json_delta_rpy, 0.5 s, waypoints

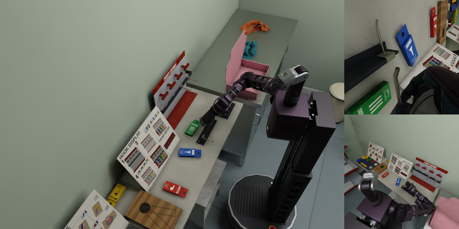R 494 -124 107, 60 -35 -72, 25 94 -25, 0, tips 15 33 90, 16 46 92, 5 37 55, -8 35 49, -18 35 44. Base. Camera 328 1053 1527, 20 -63 -75, -97 -22 -6

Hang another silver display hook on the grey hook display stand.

{"arm": {"position": {"x": 87.8, "y": -57.9, "z": 66.3}, "rotation": {"roll": 1.5, "pitch": -0.9, "yaw": 0.1}, "thumb": {"thumb_x": 0.3, "thumb_y": 2.7, "thumb_z": -1.5}, "index": {"index_x": -0.4, "index_y": -2.4, "index_z": -1.2}, "middle": {"middle_x": 0.0, "middle_y": -0.4, "middle_z": 0.3}, "ring": {"ring_x": -0.1, "ring_y": -0.8, "ring_z": 0.7}, "little": {"little_x": 0.2, "little_y": 0.0, "little_z": -0.1}}}
